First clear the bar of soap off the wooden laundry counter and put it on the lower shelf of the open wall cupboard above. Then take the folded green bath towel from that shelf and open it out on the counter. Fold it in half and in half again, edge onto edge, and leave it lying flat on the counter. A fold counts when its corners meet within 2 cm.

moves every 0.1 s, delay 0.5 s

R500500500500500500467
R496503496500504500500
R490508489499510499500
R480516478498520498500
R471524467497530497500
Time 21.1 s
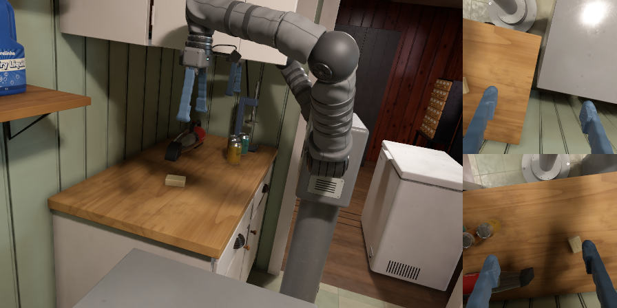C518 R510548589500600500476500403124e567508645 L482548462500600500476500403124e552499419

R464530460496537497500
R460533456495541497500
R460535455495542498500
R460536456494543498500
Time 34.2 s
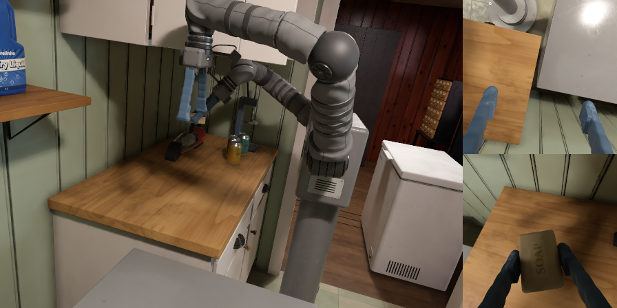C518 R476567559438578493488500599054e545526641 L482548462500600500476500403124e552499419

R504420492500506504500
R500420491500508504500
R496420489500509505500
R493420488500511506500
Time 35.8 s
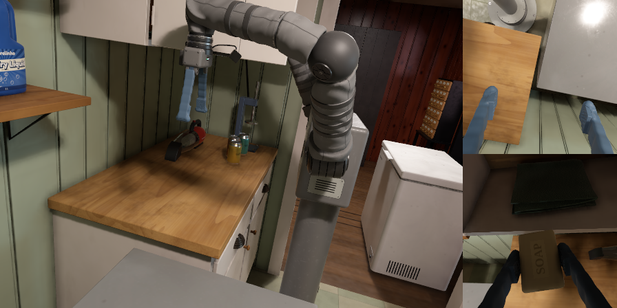C518 R476488550428568511514500599054e564489600 L482548462500600500476500403124e552499419

R502501545500497499500
R503501561500495498500
R503502572500495498500
R503502577500495498500
R503502579500495498500
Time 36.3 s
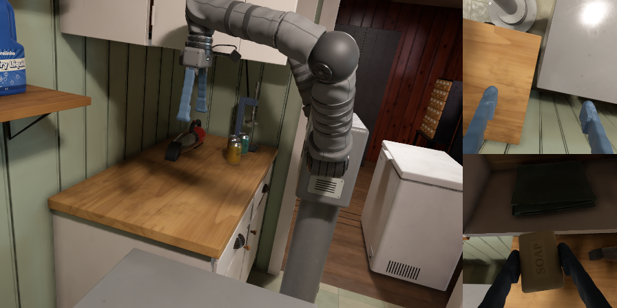C518 R476488551428568511514500599054e564489600 L482548462500600500476500403124e552499419

R503502577500495498500
R503502567500495498500
R503501552
R502500533
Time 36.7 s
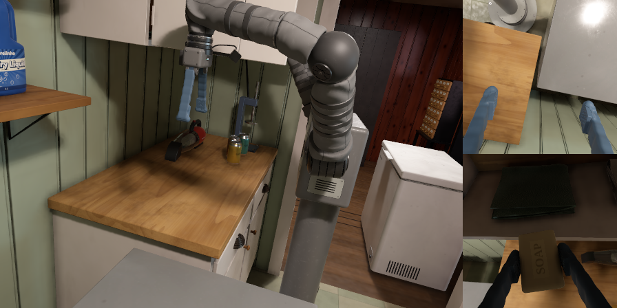C518 R476488568428569507510500599054e566491614 L482548462500600500476500403124e552499419

hold
hold
hold
hold
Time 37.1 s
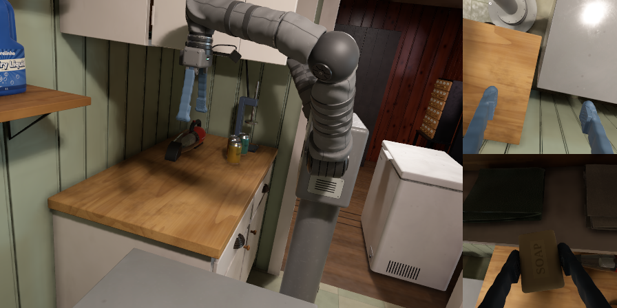C518 R477489591429571503504500600054e570495630 L482548462500600500476500403124e552499419

hold
R491502504500503499500
R481505508499506497500
R465510514499511495500
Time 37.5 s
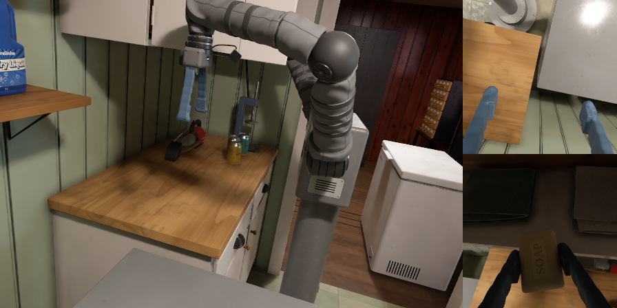C518 R477489597430571503504500600054e572497635 L482548462500600500476500403124e552499419

R453514518498515493500
R449519520499516493500
R452523518499514495500
R463525514500510497500
R474523510
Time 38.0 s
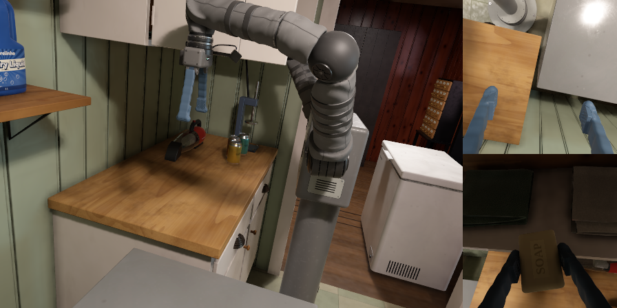C518 R472490599432573505508500600054e569497632 L482548462500600500476500403124e552499419

R485517506
R493510503500501500500
hold
hold
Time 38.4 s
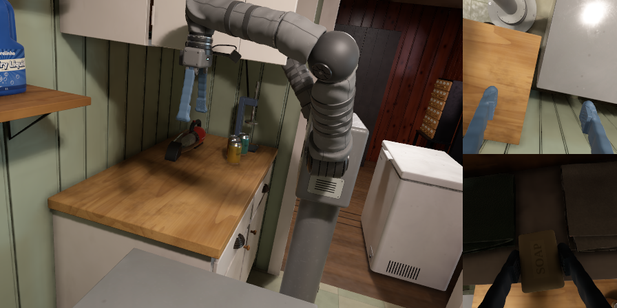C518 R458496604438577514523500597054e558498620 L482548462500600500476500403124e552499419

hold
hold
R500500500
R500502500
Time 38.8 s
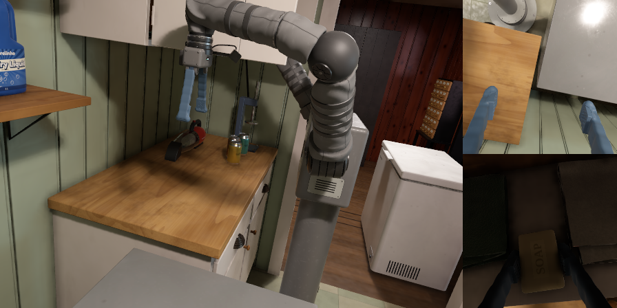C518 R454501605439578516525500597054e556500620 L482548462500600500476500403124e552499419

R500503500
R500504500
R500504500
R500504499
R500504499
R500504500
R500500500
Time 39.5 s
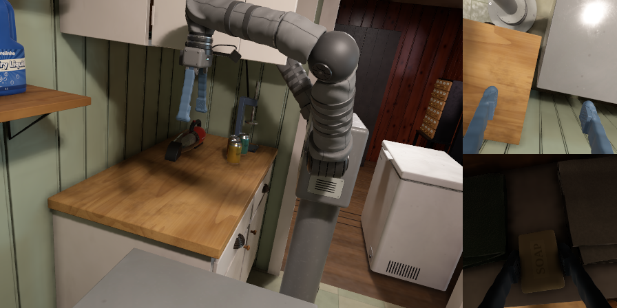C518 R454501605439578516525500597054e556500621 L482548462500600500476500403124e552499419

hold
hold
hold
hold
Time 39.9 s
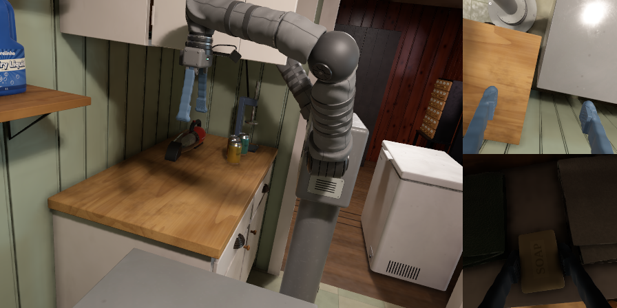C518 R454502605439578516525500597054e556500622 L482548462500600500476500403124e552499419

hold
R500500500500500500514
hold
hold
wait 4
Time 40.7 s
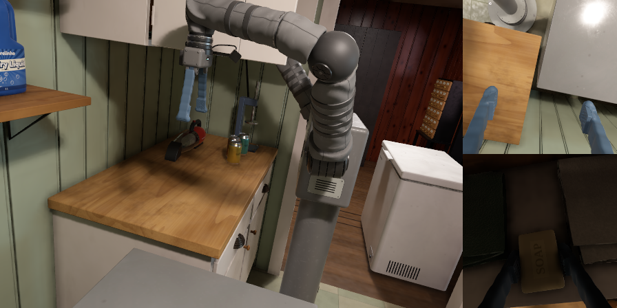C518 R454502605439578516525500597054e556500622 L482548462500600500476500403124e552499419

hold
R505492498
R511482496
R518469491500499501500
R520462485500497502500
R507467474499492505500
R491477463499486508500
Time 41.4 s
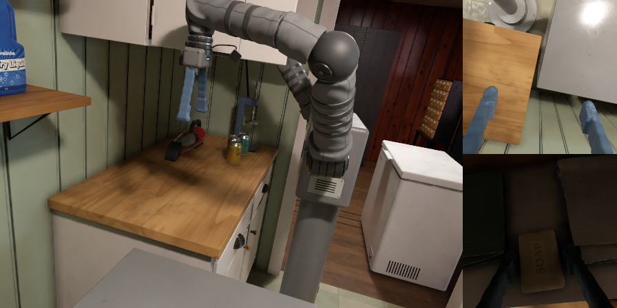C518 R454502605439578516525500597068e556500622 L482548462500600500476500403124e552499419

R475488454499482511500
R466494451499479513500
R463497449498478514500
R463497448498478514500
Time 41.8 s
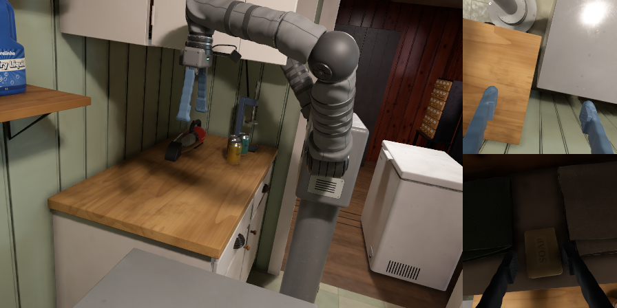C518 R459493603438577515524501597068e558497618 L482548462500600500476500403124e552499419

R463498448498478514500
R463497448498478514500
R463497448498478514500
R463497449498478514500
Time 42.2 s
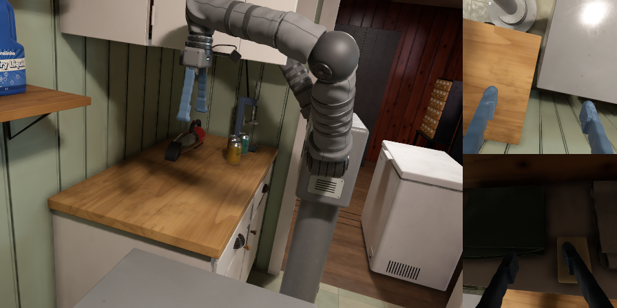C518 R451489587428569500503503600068e555499616 L482548462500600500476500403124e552499419

R463498448498478514500
R464498450498479513500
R468498456498481512500
R474499465499485510500
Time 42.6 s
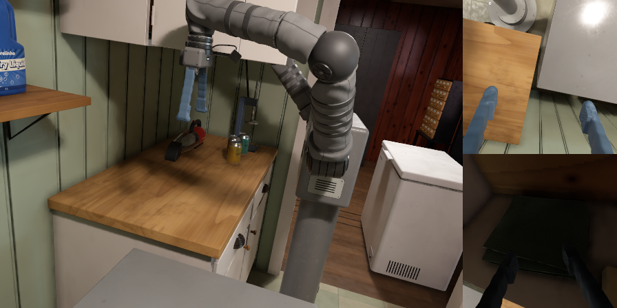C518 R442489573422560483482504598068e550503615 L482548462500600500476500403124e552499419

R483499477499490507500
hold
hold
hold
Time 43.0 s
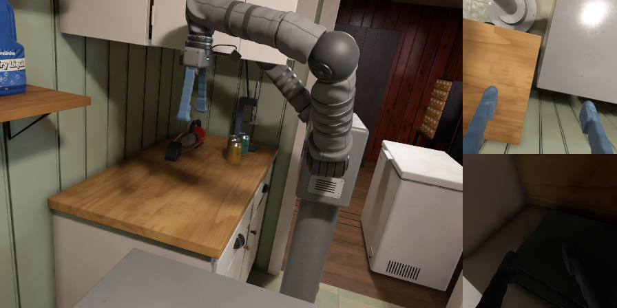C518 R431488558420549464460502592068e542509610 L482548462500600500476500403124e552499419

hold
hold
R498506499500500500494
R496513498
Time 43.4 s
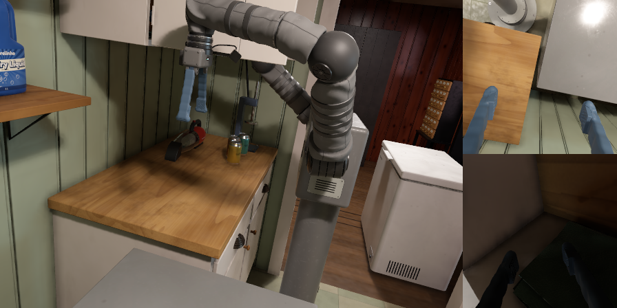C518 R426488550422543455450500587068e537513604 L482548462500600500476500403124e552499419

R494520497
R493524497
R494524498
R496520498
R498514499
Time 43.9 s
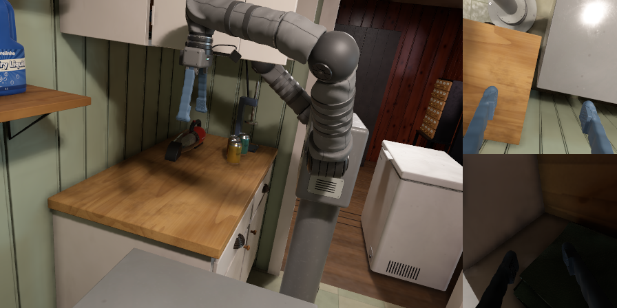C518 R426489549422542455450500587068e537514605 L482548462500600500476500403124e552499419

hold
hold
hold
hold
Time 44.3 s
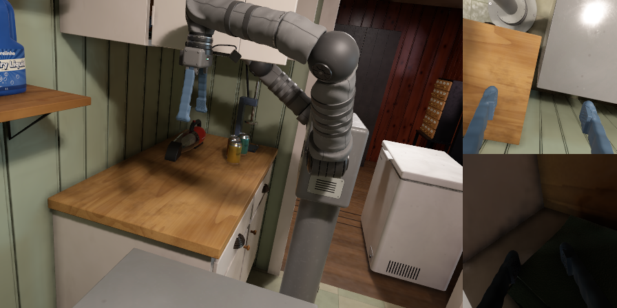C518 R424495549421542455450500587062e535517608 L482548462500600500476500403124e552499419

hold
R499501500500500500490
R499501500500500500490
R499501500500500500490
hold
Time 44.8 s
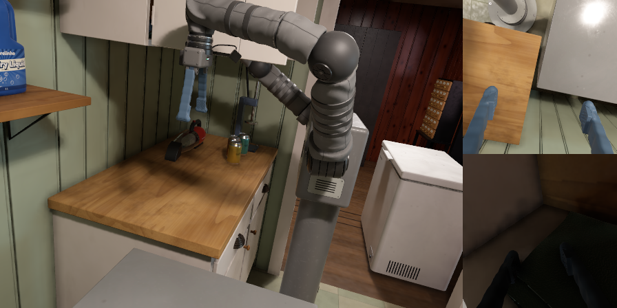C518 R424497549421542455450500587062e535518611 L482548462500600500476500403124e552499419

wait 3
R500501499500500500490
R500501499500500500490
R500501499500500500490
R500501500500500500490
R500501500500500500490
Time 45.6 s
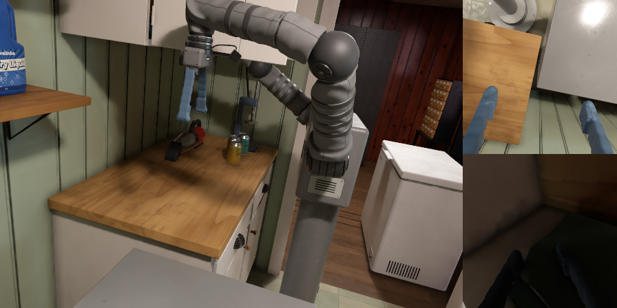C518 R424497549421542455450500587052e535519611 L482548462500600500476500403124e552499419

hold
R500500500500499500490
R500500500500499500490
R500500500500500500490
hold
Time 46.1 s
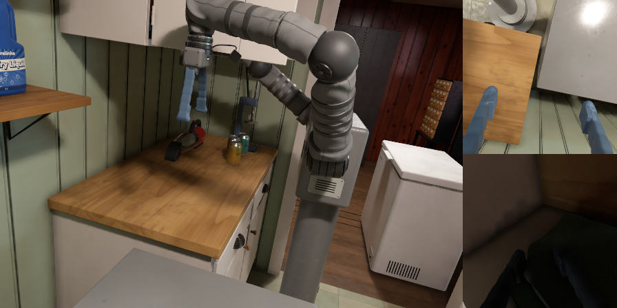C518 R424497549421542455450500587042e535519611 L482548462500600500476500403124e552499419

hold
R500501500500500499490
R500501500500500499490
R500501500500500500493
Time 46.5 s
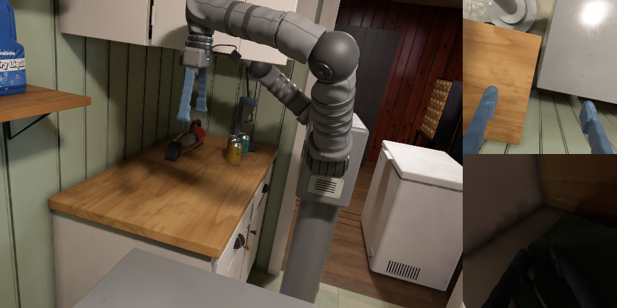C518 R424497549421542455450499586033e535519611 L482548462500600500476500403124e552499419

R500500500500500500493
hold
hold
hold
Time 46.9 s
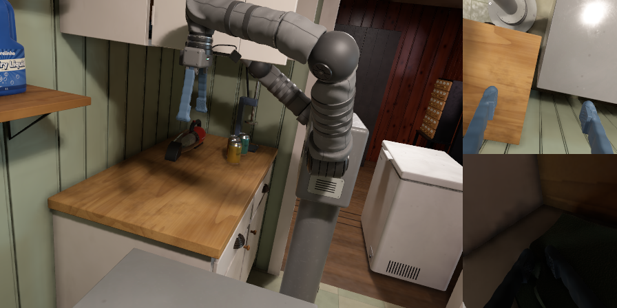C518 R424497549421542455450499587014e535519611 L482548462500600500476500403124e552499419

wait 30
R505495498
R511489496
R518481494
R523476492
R523476492
R520480493499499499500
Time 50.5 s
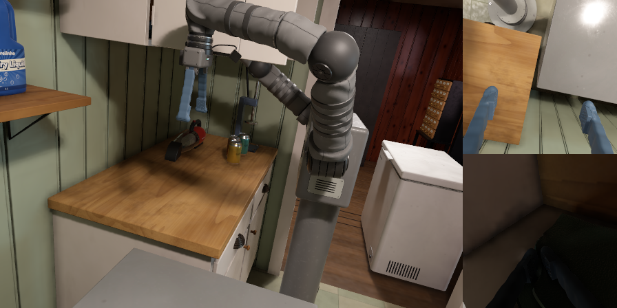C518 R424497549421542455450499587005e535519611 L482548462500600500476500403124e552499419

R514486495
hold
hold
R501498500500500500500
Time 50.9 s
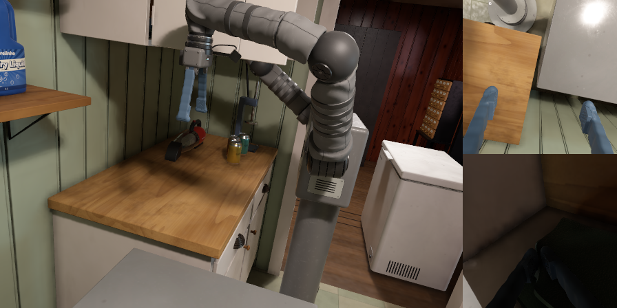C518 R428493547421542455450499587005e537516611 L482548462500600500476500403124e552499419

R500499500
hold
R502501499
R511504497501500499500
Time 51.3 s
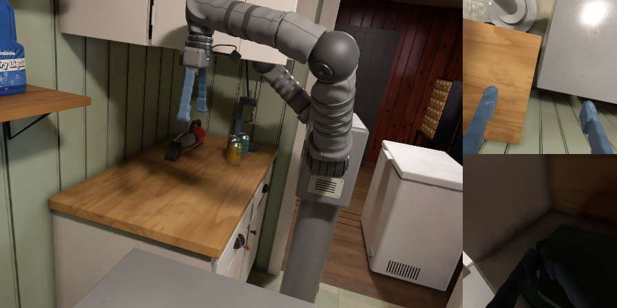C518 R433488546422542454450500586005e539513611 L482548462500600500476500403124e552499419

R523508495503499499500
R539513491505498498500
R552517487506498497500
R561521485507497495500
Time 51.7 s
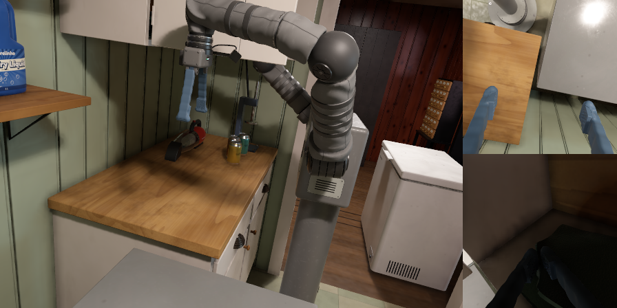C518 R433488546422542454449500586005e539512611 L482548462500600500476500403124e552499419

R566523484508497495500
R568524484509497494500e521492523
R568525484509497494500
R567526485510498494500
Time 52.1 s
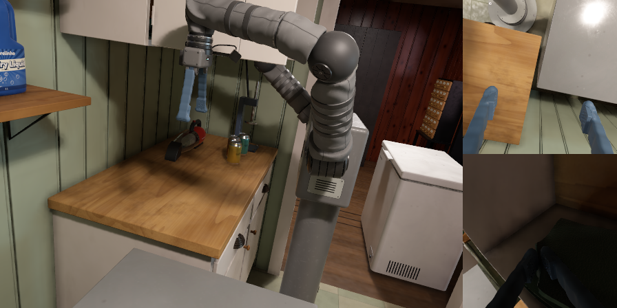C518 R440490544423544455449498586005e541512615 L482548462500600500476500403124e552499419

R567528486512498493500
R566531488514500492500
R564534491517501492500
R562538493520502491500
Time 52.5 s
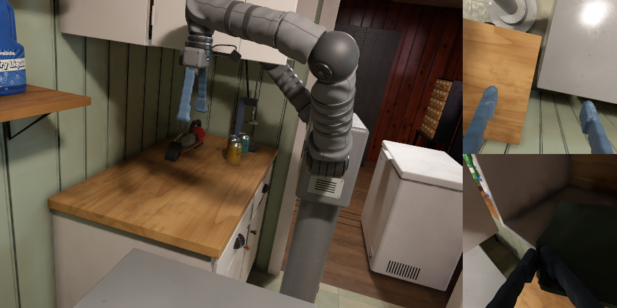C518 R460497540426551457447493584005e547510625 L482548462500600500476500403124e552499419

R559541496522503490500
R555542499524505490500
R550540501524506491500
R540536505525508493500
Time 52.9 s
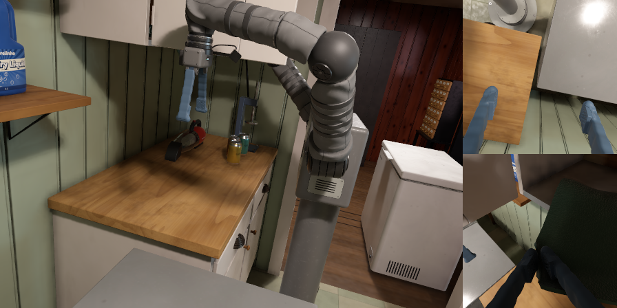C518 R480505536429560463445486582005e553506629 L482548462500600500476500403124e552499419

R528530510525510496500
R508520516523513500500
R489510521522514505500
R470500526519515509500
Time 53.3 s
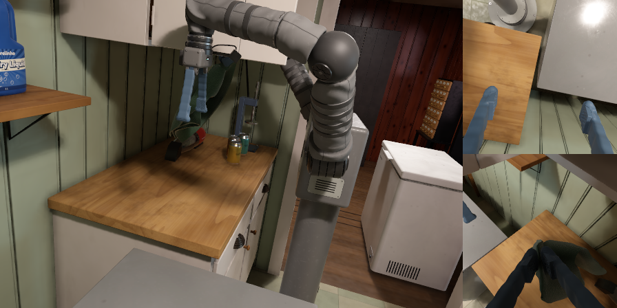C518 R498517535434572480446472580005e561499625 L482548462500600500476500403124e552499419

R457492529516516513500
R451487533515516515500
R450485538514516517500
R455485544514515518500
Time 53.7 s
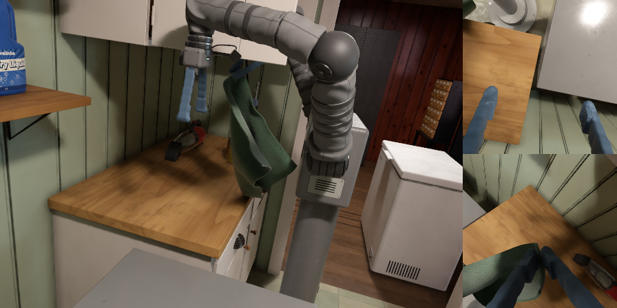C518 R505526539435576506453454576005e567491616 L482548462500600500476500403124e552499419

R462486550514515518500
R471488555513514517500
R480491558512513516500
R488494560512513515500
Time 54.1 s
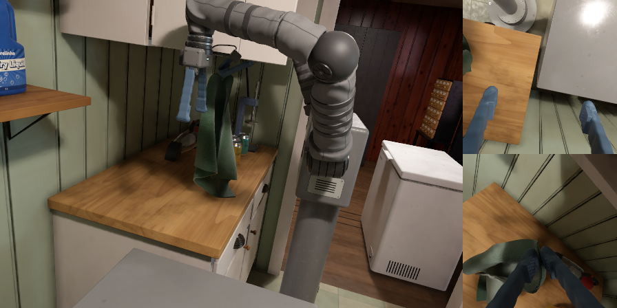C518 R493524547429564529472437573005e570486606 L482548462500600500476500403124e552499419

R494496559511512514500
R498497553509511512500
R500498544508509510500
R500498530505506507500
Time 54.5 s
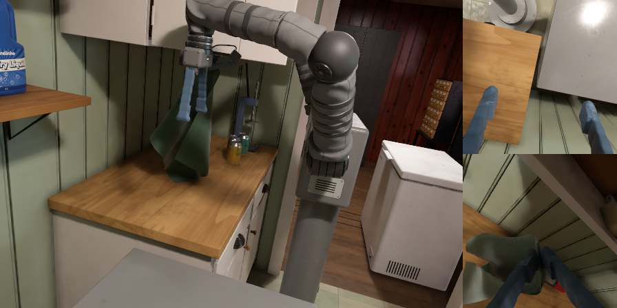C518 R481521561425546548496425566005e571485602 L482548462500600500476500403124e552499419

R500499517
hold
hold
hold
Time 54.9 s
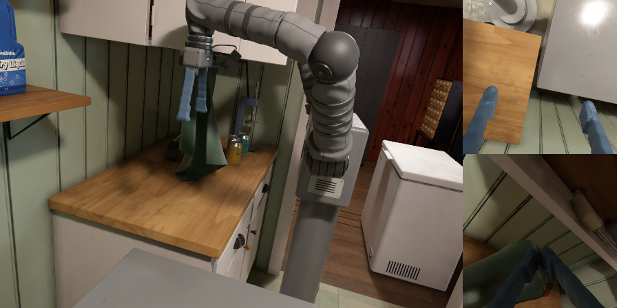C518 R478519579427530561515419557005e574484605 L482548462500600500476500403124e552499419

hold
hold
hold
hold
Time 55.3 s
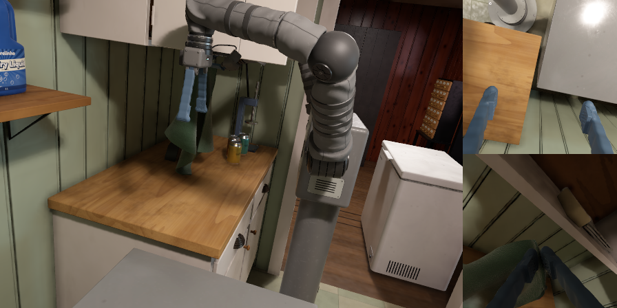C518 R478519585428524565521418554005e576484606 L482548462500600500476500403124e552499419

hold
hold
hold
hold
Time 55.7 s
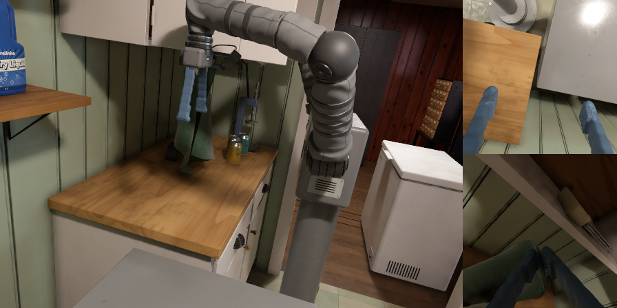C518 R478519585428524565521418554005e576484606 L482548462500600500476500403124e552499419

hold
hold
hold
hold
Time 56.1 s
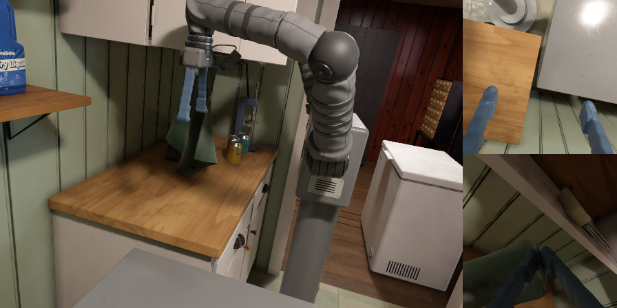C518 R478519585428524565521418554005e576484606 L482548462500600500476500403124e552499419

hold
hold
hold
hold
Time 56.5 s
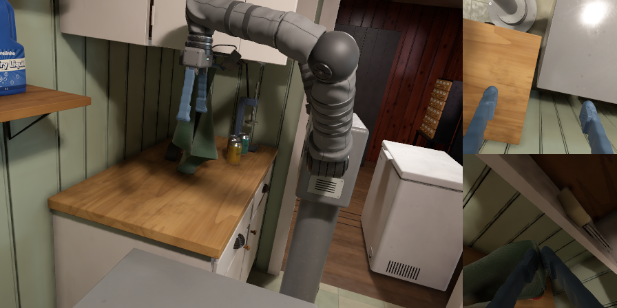C518 R478519585428524565521418554005e576484606 L482548462500600500476500403124e552499419

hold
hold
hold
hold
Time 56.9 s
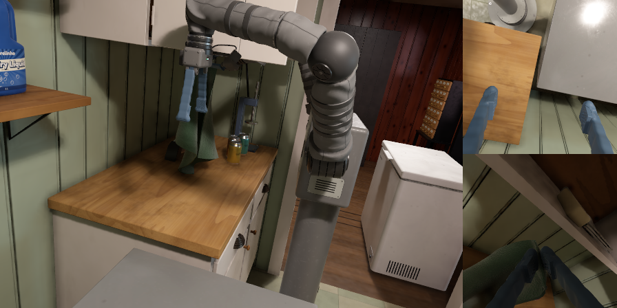C518 R478519585428524565521418554005e576484606 L482548462500600500476500403124e552499419

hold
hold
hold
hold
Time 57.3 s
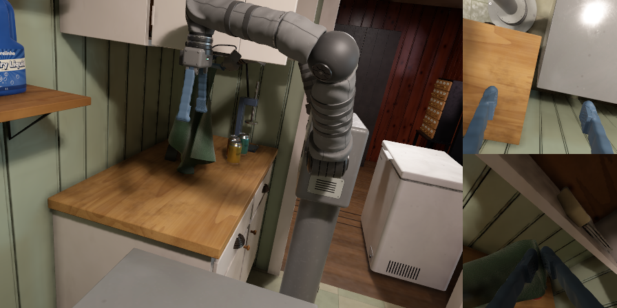C518 R478519585428524565521418554005e576484606 L482548462500600500476500403124e552499419

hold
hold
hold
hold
